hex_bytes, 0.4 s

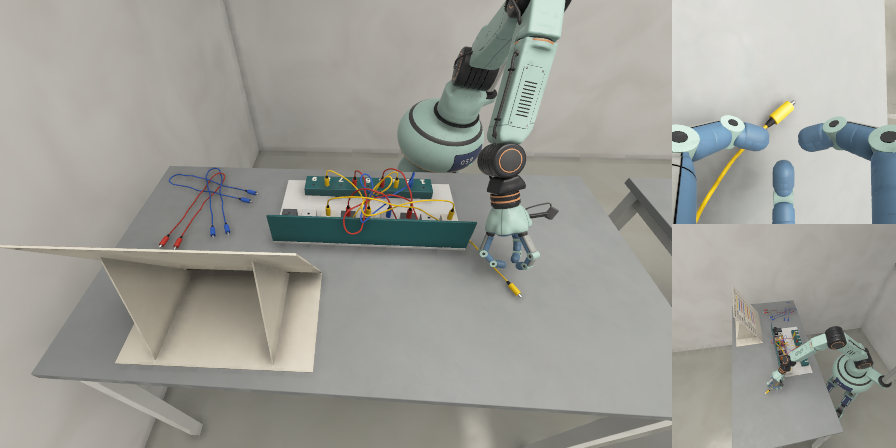R 402 629 424, 21 80 -55, -65 -30 -69, 26, tips 0 -22 132, 18 11 132, -18 10 132. Base. Camera 688, -2 74 67, 100 2 0

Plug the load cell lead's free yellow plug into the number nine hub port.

83D8128E0800800800D00800800800800800800800800800800800800
